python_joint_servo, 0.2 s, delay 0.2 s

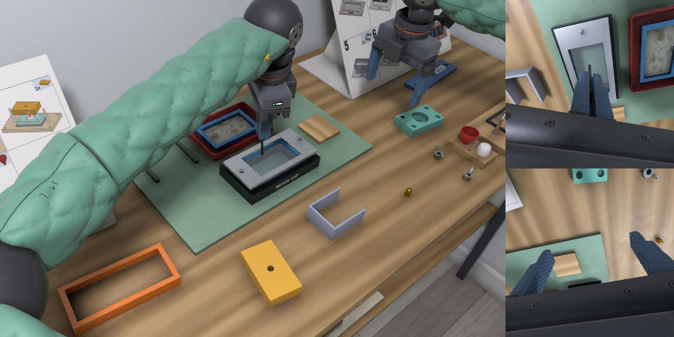R joints 109 70 -96 104 99 -99 -56, 718 -490 137, 0 0 -100, -100 -1 0, 100. L joints 98 9 -84 85 -85 95 -37, 771 -197 127, 3 -4 -100, 91 -41 4, 4. Torso joints 451. Base. Camera 302 246 667, 53 -48 -70, -63 -78 6
right.servo_j([1.897, 1.216, -1.679, 1.819, 1.719, -1.725, -0.977])
right.gripper.move(0.100)
left.servo_j([1.703, 0.154, -1.473, 1.478, -1.478, 1.650, -0.654])
left.gripper.move(0.004)
torso.move(0.451)
base.move(0.000, 0.000, 0.000)

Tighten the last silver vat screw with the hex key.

right.servo_j([1.896, 1.216, -1.679, 1.820, 1.719, -1.724, -0.976])
left.servo_j([1.724, 0.110, -1.497, 1.433, -1.450, 1.625, 0.230])
left.gripper.move(0.000)
